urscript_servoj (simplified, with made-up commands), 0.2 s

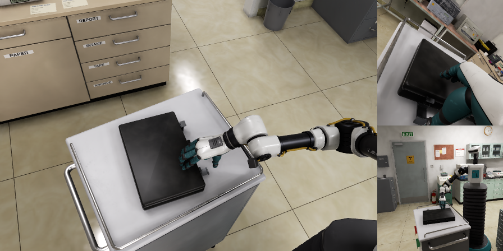R joints -12 47 116 41 -45 6, 446 -356 973, 24 6 -97, 94 24 25, 96, tips 15 -12 123, 20 102 125, 4 107 125, -13 107 122, -28 104 102. Torso joints 457. Camera 525 122 1887, -3 -57 -82, -100 -6 8
servoj([-0.2106, 0.8197, 2.0234, 0.7152, -0.7833, 0.1090])
rq_move(0)
set_thumb([0.015, -0.012, 0.123])
set_index([0.020, 0.102, 0.125])
set_middle([0.004, 0.107, 0.125])
set_ring([-0.013, 0.107, 0.122])
set_little([-0.028, 0.104, 0.102])
set_torso([0.457])

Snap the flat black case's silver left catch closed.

servoj([-0.2198, 0.7940, 1.9925, 0.7116, -0.7270, 0.0707])
set_thumb([0.015, -0.013, 0.123])
set_index([0.021, 0.106, 0.124])
set_middle([0.004, 0.106, 0.125])
